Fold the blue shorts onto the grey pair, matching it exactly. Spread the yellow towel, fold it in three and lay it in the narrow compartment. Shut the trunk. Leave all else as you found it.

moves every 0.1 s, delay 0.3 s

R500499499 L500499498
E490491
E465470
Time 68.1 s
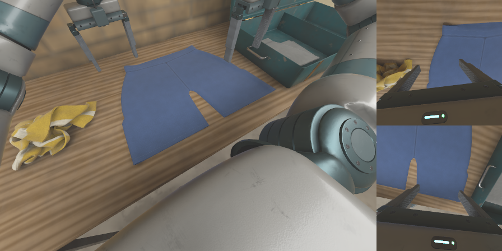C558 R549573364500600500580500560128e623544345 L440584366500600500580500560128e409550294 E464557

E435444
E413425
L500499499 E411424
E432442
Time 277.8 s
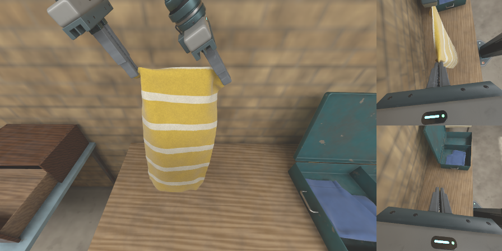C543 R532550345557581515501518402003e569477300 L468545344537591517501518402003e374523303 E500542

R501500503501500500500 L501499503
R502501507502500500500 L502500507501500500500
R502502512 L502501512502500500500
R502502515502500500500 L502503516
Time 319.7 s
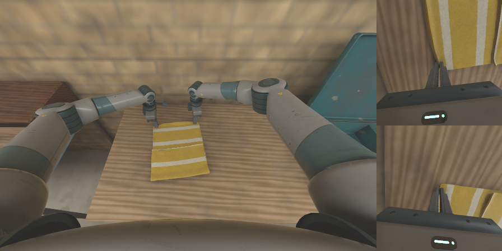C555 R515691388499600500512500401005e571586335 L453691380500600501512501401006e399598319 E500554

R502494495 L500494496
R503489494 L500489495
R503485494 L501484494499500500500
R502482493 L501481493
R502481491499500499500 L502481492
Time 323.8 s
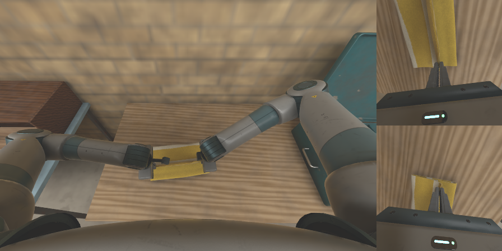C554 R523680316498597523511523403004e599584330 L461680309497597523511523403004e379607300 E500554

R502512490 L502512490
R502510491 L501510492
R501507494 L500506494
L500503496
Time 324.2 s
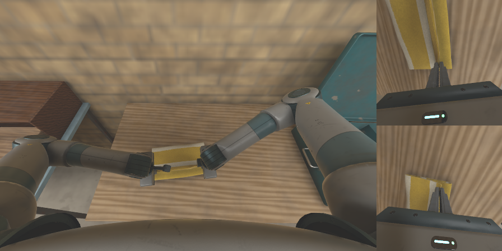C554 R524685312498597524511525404004e598590328 L462685305496597525511525404004e381612297 E500554

hold
hold
hold
hold
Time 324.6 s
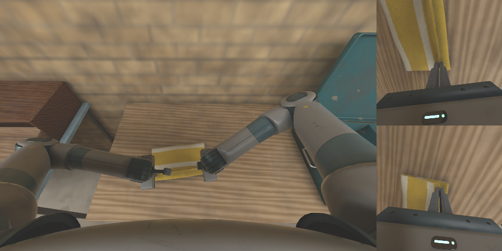C554 R524687311498597525511525404004e598593327 L462687303496597525511525404004e381614296 E500554

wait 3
R501499498500500500514 L501499497499500499515
R501499496499500500500 L501499495498500499513
R501499494498499500500e500497501 L501499493497500499500
R501499493497499500509e500495502 L501499493497500500508
R501500493497500500500 L501499493497500500500
R501500492496500500509 L501499493497500499509
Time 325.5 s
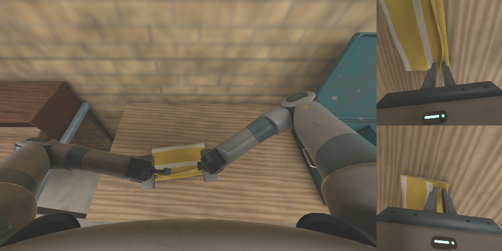C554 R524687310498597524511524404018e598593327 L462687303497597524511524404018e380614295 E500554

R500500493 L501500493496500499500
R501499492497500500500 L501500492496500499500
R501499490497500500500 L502499490
R502499487496500500500 L502499487497500500500
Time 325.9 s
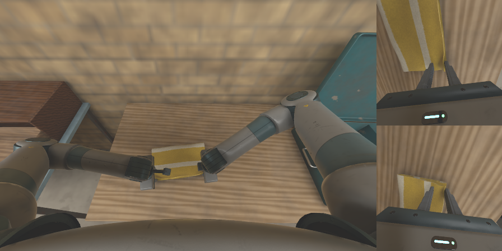C554 R524687308498598520512520403036e598592327 L462687300498598520512520403035e380613295 E500554

R502499485496500500500 L503499484496500500500
R502499484496500500500 L502499484496500500500
R502499483496500499500 L502498484496500499500
R502499483496500499500 L502498483496500499500
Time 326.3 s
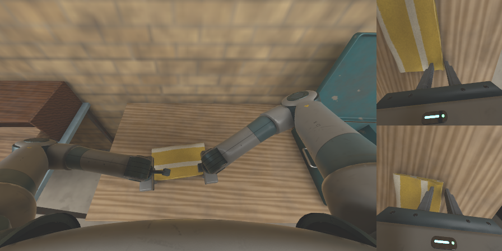C554 R525687305498599516512517402036e599593327 L463687297498599516512516402035e380614295 E500554

R502499483 L502499483496500499500
R502498484496500500505e500499500 L502498484496501500505
R502494486495500500500 L502494486495501500500
R502489489494500499504 L502489489494500500500
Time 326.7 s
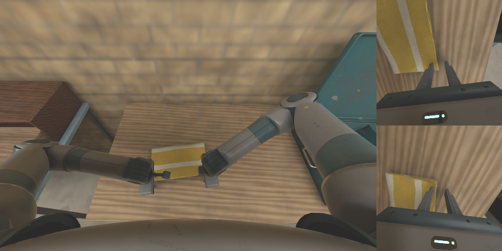C554 R525687300498599512512512401036e598594327 L463687293499599512512512401035e380615294 E500554

R502485491493500499500 L501486491493500499500e499489509
R501484492493499499500 L501484492493499499500e498488509
R501485497495495500500 L500485496495496499500
R501487501498491500500 L500486501497491499504
